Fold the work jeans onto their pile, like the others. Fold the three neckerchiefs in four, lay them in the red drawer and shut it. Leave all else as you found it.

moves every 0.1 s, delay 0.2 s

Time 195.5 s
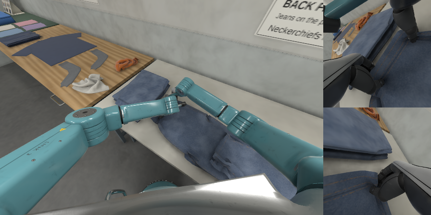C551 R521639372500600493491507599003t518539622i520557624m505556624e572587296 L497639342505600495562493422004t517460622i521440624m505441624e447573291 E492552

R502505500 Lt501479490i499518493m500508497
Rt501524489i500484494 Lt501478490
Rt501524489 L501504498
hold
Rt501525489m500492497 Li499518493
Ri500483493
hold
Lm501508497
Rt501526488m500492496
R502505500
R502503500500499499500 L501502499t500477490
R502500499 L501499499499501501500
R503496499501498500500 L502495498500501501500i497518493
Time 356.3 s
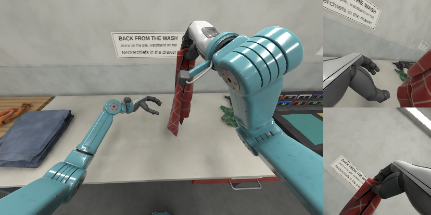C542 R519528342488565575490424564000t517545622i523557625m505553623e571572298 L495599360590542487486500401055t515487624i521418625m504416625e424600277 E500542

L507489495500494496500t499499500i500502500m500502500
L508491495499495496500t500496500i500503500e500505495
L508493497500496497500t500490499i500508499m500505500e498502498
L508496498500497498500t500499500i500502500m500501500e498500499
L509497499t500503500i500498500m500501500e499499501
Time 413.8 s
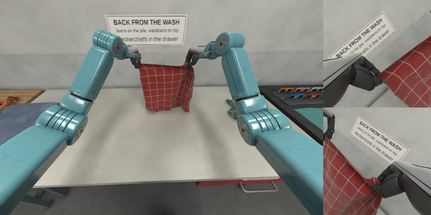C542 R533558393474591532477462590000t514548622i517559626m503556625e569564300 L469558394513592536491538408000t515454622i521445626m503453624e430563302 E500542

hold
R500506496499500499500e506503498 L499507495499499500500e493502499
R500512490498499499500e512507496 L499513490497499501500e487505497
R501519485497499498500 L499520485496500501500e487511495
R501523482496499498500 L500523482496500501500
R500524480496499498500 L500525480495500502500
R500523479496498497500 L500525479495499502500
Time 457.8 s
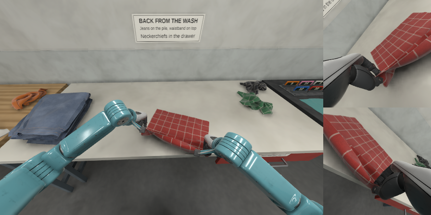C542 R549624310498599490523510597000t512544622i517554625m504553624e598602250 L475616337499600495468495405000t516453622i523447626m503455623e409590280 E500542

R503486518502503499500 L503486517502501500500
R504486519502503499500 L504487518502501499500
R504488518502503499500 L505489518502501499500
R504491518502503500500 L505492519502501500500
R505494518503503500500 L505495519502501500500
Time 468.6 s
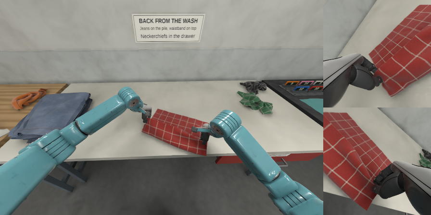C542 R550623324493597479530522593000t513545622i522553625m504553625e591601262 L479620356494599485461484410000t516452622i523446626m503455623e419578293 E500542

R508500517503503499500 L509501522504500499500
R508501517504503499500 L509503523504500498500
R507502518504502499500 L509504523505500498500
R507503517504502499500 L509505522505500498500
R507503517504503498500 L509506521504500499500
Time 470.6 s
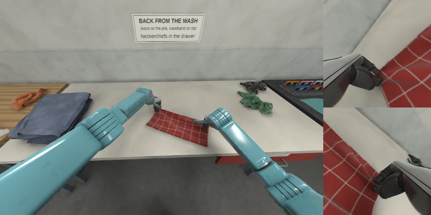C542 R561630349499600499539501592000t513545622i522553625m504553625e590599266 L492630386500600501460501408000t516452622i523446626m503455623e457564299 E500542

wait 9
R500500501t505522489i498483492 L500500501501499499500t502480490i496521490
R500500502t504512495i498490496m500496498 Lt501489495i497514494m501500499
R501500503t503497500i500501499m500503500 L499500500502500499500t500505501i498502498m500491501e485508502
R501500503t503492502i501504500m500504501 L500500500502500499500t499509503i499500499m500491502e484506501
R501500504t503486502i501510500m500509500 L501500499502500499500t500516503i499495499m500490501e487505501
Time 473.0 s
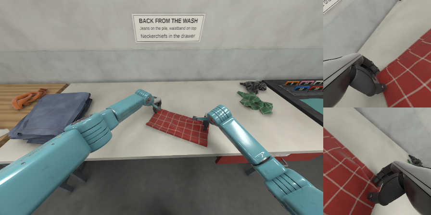C542 R563630353499600499539501592031t515524624i521570625m504570625e590597269 L493630388504600509461510408022t515472624i521434625m504435626e447569300 E500542

R502497505t500498500i500502500m500502500 L500496501502500499500t500502500m500498500
R502494506t500495500i500505500m500505500 L500494500502500499500t500503500i500498500m500497500
R502491506t500498500i500502500m500502500 L500491500502500499500i500498500
R503489504t500496500i500504500m500504500 L500488500t500502500i500498500m500498500
R504486502i500502500m500502500 L498485499501500499500t500502500i500498500m500498500
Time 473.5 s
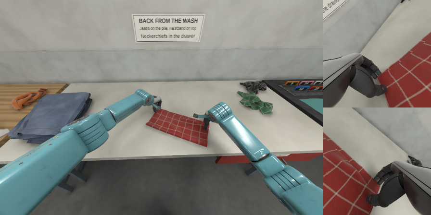C542 R564628356499600499539501592044t515518624i522577625m504577625e590596271 L493627388505599512461513409030t515476624i521431625m504430626e443569300 E500542

R506483499t500496500i500503500m500503500 L495483497t500503500i500498500m500498500
R509481497 L491482495i500498500m500498500e476495502
R511479496m500502500 L489481493t500503500i500497500m500498500e474494501
R512479495t500498500i500502500m500502500 L487481492m500498500
R511481495 L488483493500500500500t500502500
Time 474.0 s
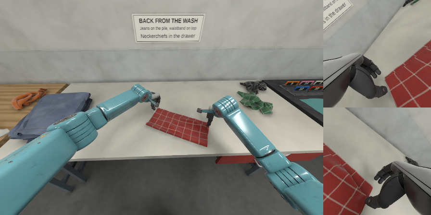C542 R567620356499600500539501592051t515514624i522580625m504580625e591594272 L490619387506599513461514409036t515478624i521428625m504428626e436568300 E500542

R509486495 L490487494
R505493498 L495493496
L498498499
R500500500
hold
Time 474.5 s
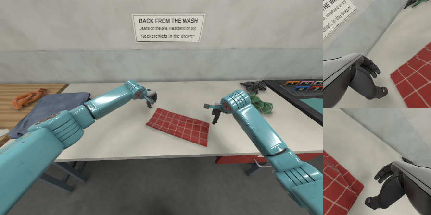C542 R571613354499600500539501592054t515512624i522581625m504581625e595591272 L485612384506599513461515409039t515480624i521426625m504426626e426567300 E500542

hold
R498502500t501501500i499499500m500499500
R495505501500501500500t501503500i499497500m500497500
R493508501t501505500m500499500
R491509501500502500500t501512499i500493500m500496499
R491510501t500503500i500497500m500496500
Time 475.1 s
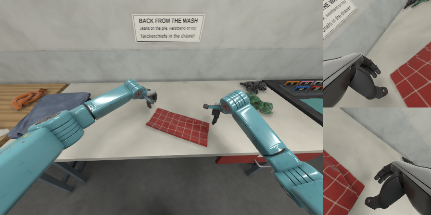C542 R570614354499600500539501592052t515513624i521580625m504580625e595592272 L485612384506599513461514409039t515481624i521426625m504426626e426567300 E500542

R492510501501502499500t500506499i500495499m500496499
R493510501t499499500i500498500m500499500
R494509501500501500500t500501500
R495509500500501500500t500510499i500493500m500496500
R496509500500502500500t500502500i500497500m500496500
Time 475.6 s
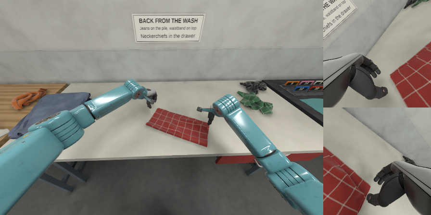C542 R566619354500600500542500591038t515521624i521574625m504576625e591594272 L485612384506599513461514409039t515481624i521426625m504426626e426567300 E500542

R497510500i500498500m500496500
R499510500500501500500t500499500i500499500m500500501
R500509500t500509499i500493499m500498500
R500509500t500501501i500499500m500496500
R500509500t500504500i500497500
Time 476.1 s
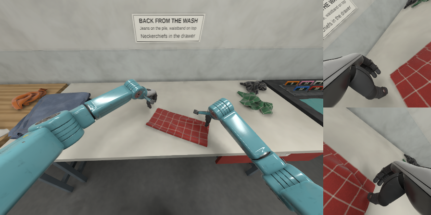C542 R564624354500600500544500590031t515524624i521570625m504572625e589596271 L485612384506599513461514409039t515481624i521426625m504426626e426567300 E500542

R500509500t500497501i500502501m500499500
R500508500m500499500
R500508500i500501500m500501500
R500506500m500499500
R500504500
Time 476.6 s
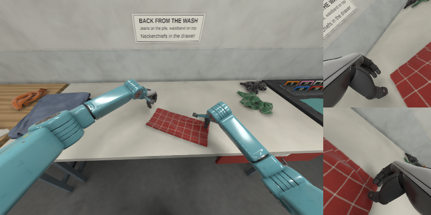C542 R564628354500600500544500590025t515527624i521567625m504569625e589597270 L485612384506599513461514409039t515481624i521426625m504426626e426567300 E500542

R500502500
hold
hold
hold
R500500499t500501500
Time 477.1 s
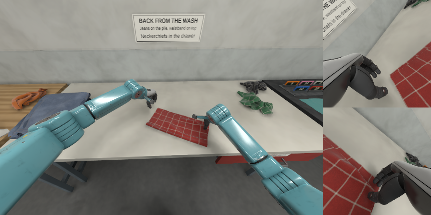C542 R564630354500600500544500590026t515527624i521567625m504568625e588597269 L485612384506599513461514409039t515481624i521426625m504426626e426567300 E500542

Rt500507499i500497500m500498500
R499500498t500502500i500499500
R499500498t500504500i500496500m500496500
R499500497t500503500i500496500m500496500
R499500497m500496500
R499500498t500503500i500496500m500495500
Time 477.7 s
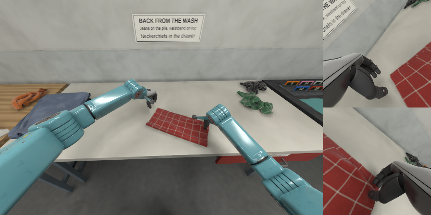C542 R564630353500600500544500590017t515532624i521563625m504564625e589598269 L485612384506599513461514409039t515481624i521426625m504426626e426567300 E500542

R499501498t500503500i500496500m500495500
R498501498t500503500i500496500m500495500
R498500497t499503500i500495500m500495500
R499500498t499503500i500495500m500495500
Rt500504500i500495500m500495500
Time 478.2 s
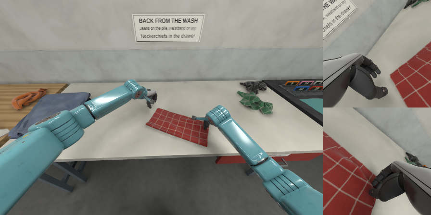C542 R563630352500600500544500590007t516536624i521558625m504557625e589598268 L485612384506599513461514409039t515481624i521426625m504426626e426567300 E500542

Rt500504500i500495500m500495500
Rt500504500i500495500m500495500
Rt500504500i500494499m500495500
Rt500505500m500496500
Rt500506500
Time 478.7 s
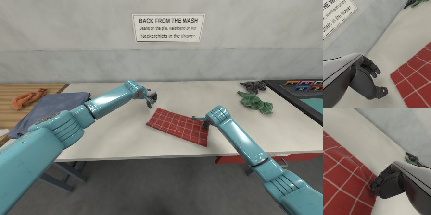C542 R563630352500600500544500590000t515540624i521552626m504550625e589598268 L485612384506599513461514409039t515481624i521426625m504426626e426567300 E500542

hold
Rt501508497i500494498m500497498
Rt502519492i499487494m501493496
Rt504529486i497480491m501489494
Rt504530485i496480490m501489494
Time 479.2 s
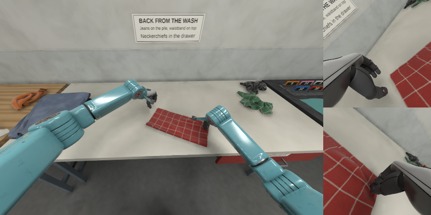C542 R563630352500600500544500590000t515542625i522549625m504548626e589598268 L485612384506599513461514409039t515481624i521426625m504426626e426567300 E500542

hold
hold
Rm499490494
hold
hold
hold
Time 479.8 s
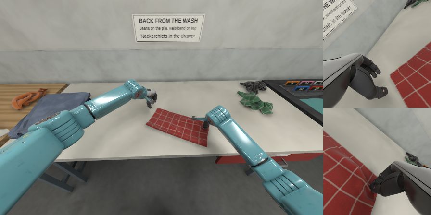C542 R563630352500600500544500590000t513545624i522548625m504546625e589598268 L485612384506599513461514409039t515481624i521426625m504426626e426567300 E500542

hold
hold
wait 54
R500498500
R500495499e504497501
R499492498
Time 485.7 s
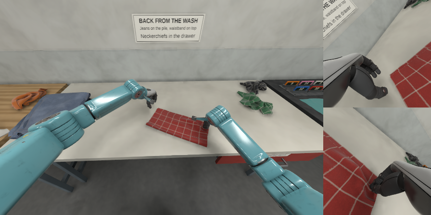C542 R563630352500600500544500590000t513546624i522548625m503546625e589598268 L485612384506599513461514409039t515481624i521426625m504426626e426567300 E500542

R499491498
R499491498
R499491498
R499491498
R500492498
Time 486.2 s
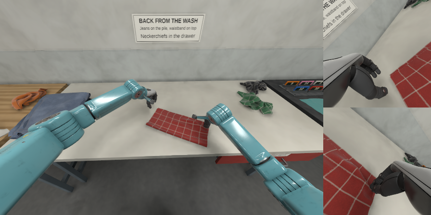C542 R563627351500600500544500590000t513546624i522548625m503546625e590597269 L485613384506599513461514409039t515481624i521426625m504426626e426567300 E500542

R500494498t502498501i499503501m501504500
R500496499
R500498499
Rt502505498i499495498m500499499
R500500500t502506498
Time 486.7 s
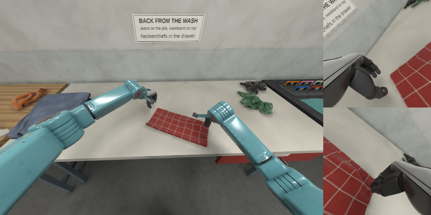C542 R563623350500600500544500590000t514543624i521551626m504549625e590597269 L485613384506599513461514409039t515481624i521426625m504426626e426567300 E500542

Rt501503499i500497499m500499500
Rt501501499i500498499m500501500
hold
Ri500498499
Rt501503499i500497499m500499500
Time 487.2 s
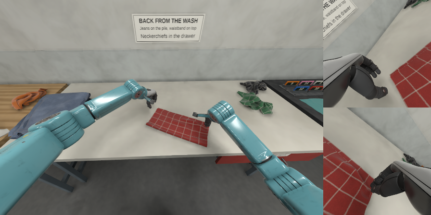C542 R563623350500600500544500590000t514543624i521552626m504550625e590597269 L485612384506599513461514409039t515481624i521426625m504426626e426567300 E500542

R499498499501498500500t501502499i500498499m500500501 L496498496t500501500i500499500m500499500
R499494497502494500500t500498500i500501500m500503500 L490496490
R498488494503490500500t500493500i501506500m500507500 L483493482501500500500t500502500i500498500m500498500
R498484492503487500500t500488500i500512501m500507499 L477490476501501500500
R497483492503485500500t501493500i500506500m500505500 L473489473t501503500i500498500m500497500
R497483492503485500500t501492501i499507500m500508501 L472489472501501499500i500498500
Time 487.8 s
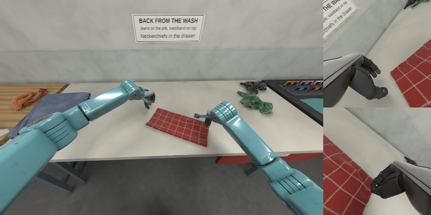C542 R562620349500600503537498593000t514541624i522553626m504553625e593596268 L482611380506599514461515409041t515481624i521425625m504425626e419567298 E500542

R498482492504485500500 L473488472t500503500i500497500m500497500
R498482491504485500500t500491501i499508500m500510501 L473488472500501500500t500502500e463493480
R497482491503484501500t500496500i500503500m500504500 L473488472500501500500t500502500i500498500m500498500
R497482492503484501500t500493500i500507500m500507500 L473488472
R498482492504485500500t500498500i500502500m500502500 L473489471500501499500t500503500i500498500m500498499
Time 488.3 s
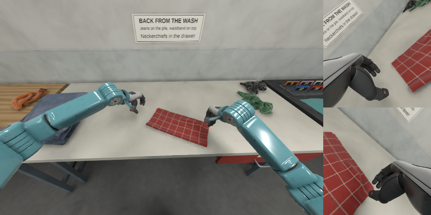C542 R561611345499600509511491599020t515529624i521565626m504564626e601593263 L468605366507598516460517410049t515485624i521421625m504421626e399567289 E500542

R498482492504485500500t500493500i500507500m500507500 L473489472501501499500t500502500
R498482491503485500500t500497500i500502500m500503500 L472489472501501500500t500503500i500497500m500497500
R498482492503485500500t500493500i500507500m500507500 L473488472500501500500
R498483492503485500500t500498500i500502500m500502500 L474489473500501500500t500502500i500497500m500498500
R498484493503486501500t500493500i500507500m500507500 L476490476500501499500
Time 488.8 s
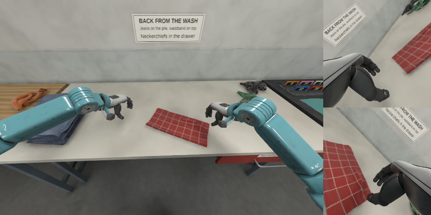C542 R559602341495599515483485597036t515522624i521572626m504572626e609588260 L453599351508598518459520411054t515488624i521419625m504418625e382563276 E500542

R498487494503488501500t501497500i500502500m500502500 L480491480t500502500m500499500
R499490496502491500500t501492500i500507500m500507500 L484494484500501500500m500499500
R499494497501494500500t500493500i500506500m500506500 L490496489
R500497499
L499499499
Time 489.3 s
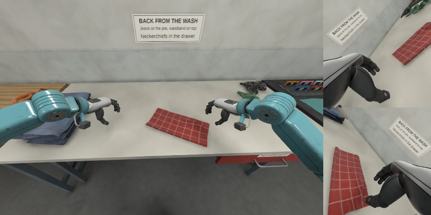C542 R558594338491598519461479590049t515515625i521579626m504579626e614584257 L441594340509598519458521412059t515490624i521416625m504416625e371557262 E500542

Rt500499500
R500500500
hold
B501497500
B503491500
B505484500
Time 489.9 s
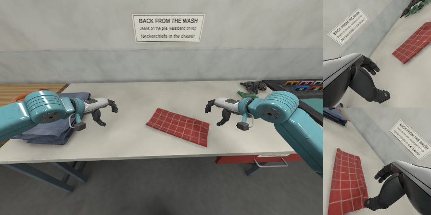C542 R558593337491598519459479589060t515509625i521584626m504584626e615583257 L440593338509598519458521412060t515491624i521416625m504416625e371556260 E500542

B507477500
B509471500
B510466500
B512460500
B514455500
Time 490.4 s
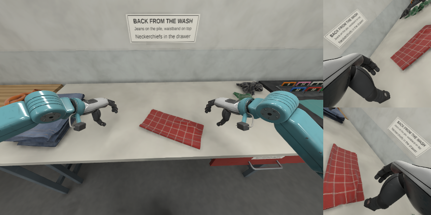C542 R558593337491598519459479589060t515509625i521584626m504584626e613583257 L440593338509598519458521412060t515491624i521416625m504416625e369556260 E500542

B516450500
B517446499
B518442499
B519439500
B519436500
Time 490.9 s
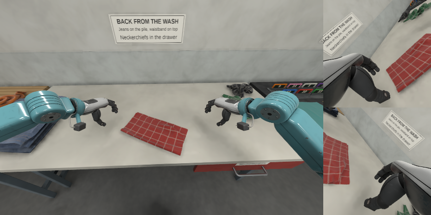C542 R558593337491598519459479589060t515509625i521584626m504584626e611583256 L440593338509598519458521412060t515491624i521416625m504416625e367556259 E500542

B520434500
B521432500
B521431500
B521431500
B521431500
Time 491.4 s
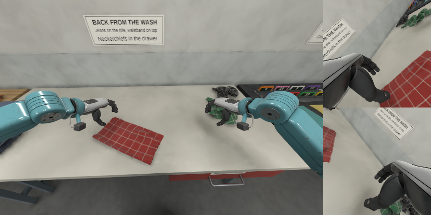C542 R558593337491598519459479589060t515509625i521584626m504584626e611583256 L440593338509598519458521412060t515491624i521416625m504416625e367556259 E500542

B521432500
B521434499
B520436499
B519438500
B518442500
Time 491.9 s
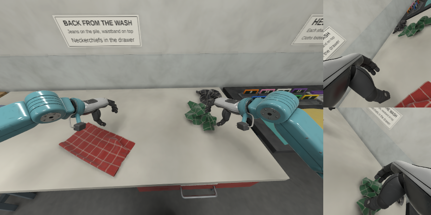C542 R558593337491598519459479589060t515509625i521584626m504584626e611583256 L440593338509598519458521412060t515491624i521416625m504416625e367556259 E500542

L500500500 B517446500
B515450500
B514454500
B512460500
B511466500
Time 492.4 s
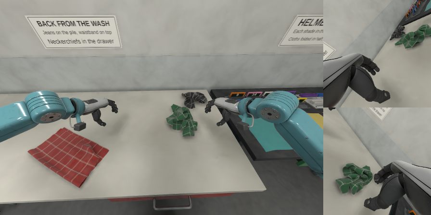C542 R558593337491598519459479589060t515509625i521584626m504584626e614583257 L440593338509598519458521412060t515491624i521416625m504416625e370556260 E500542

B509471500
B507477500
B505484500
B503491500
hold
